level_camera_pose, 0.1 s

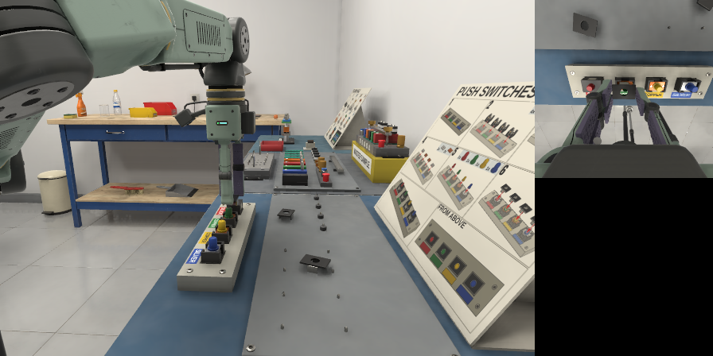R -67 169 579, 1 100 0, -6 0 -100, 37. Base. Camera 246, 0 25 97, 100 0 0
R483542395501600500494500400037 B500500500

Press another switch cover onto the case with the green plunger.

R482543394500600499494499400024
